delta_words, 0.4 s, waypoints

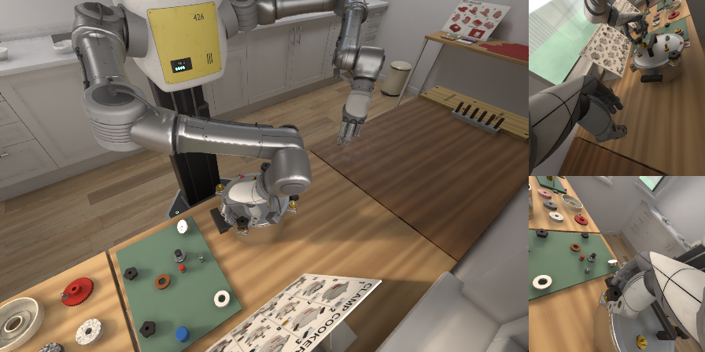R -48 542 370, 0 100 0, -93 0 36, 33, tips 15 26 134, 26 76 135, 7 75 135, -11 44 71. L 268 471 654, 0 100 0, 30 0 96, 32, tips 15 -27 135, 26 -74 136, 7 -75 136, -11 -43 71. Base. Camera 703, 1 71 71, 100 -2 0

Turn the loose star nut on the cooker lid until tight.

R left 1 down 1 away 2 cw 8 close 20t501512497i500493499m500492498r500500499 L right 1 away 1 tipaway 0 close 1t500500500m500500500r500500500 B500500500
